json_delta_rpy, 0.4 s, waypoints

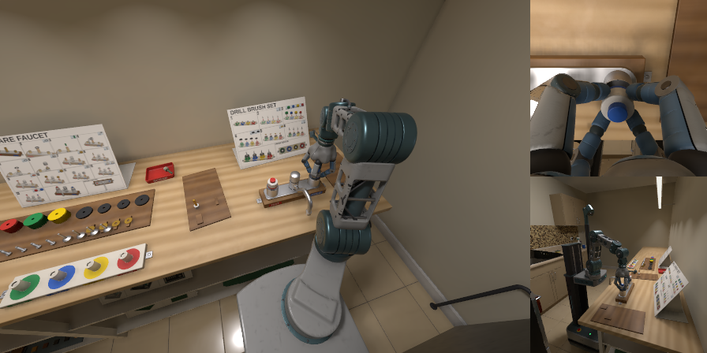R 489 -228 114, 0 0 -100, -70 -72 0, 34, tips 0 -28 156, 26 0 156, 0 25 157, -27 0 157. Base. Head -16 47. Camera 17 141 684, 65 -19 -73, -28 -96 0

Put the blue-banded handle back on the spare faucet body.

{"arm": {"position": {"x": 0.0, "y": 0.0, "z": -4.1}, "rotation": {"roll": -0.1, "pitch": -0.2, "yaw": -0.5}, "grip": 0.12, "thumb": {"thumb_x": 0.0, "thumb_y": 16.5, "thumb_z": -8.0}, "index": {"index_x": -25.9, "index_y": 0.0, "index_z": -14.9}, "middle": {"middle_x": -0.5, "middle_y": -28.0, "middle_z": -16.5}, "ring": {"ring_x": 27.9, "ring_y": 0.0, "ring_z": -16.0}}, "head": {"pan": 0.1, "tilt": -0.1}}
